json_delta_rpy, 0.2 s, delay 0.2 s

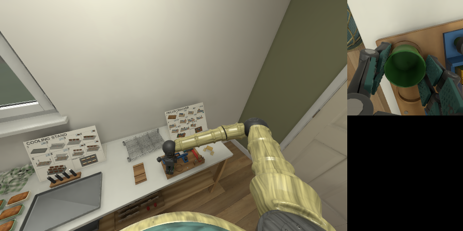R 563 -135 65, 0 0 -100, 92 -40 0, 53. Base. Camera 133 -27 865, 77 -24 -60, -30 -95 0

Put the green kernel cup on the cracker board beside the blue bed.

{"arm": {"grip": 0.56}}
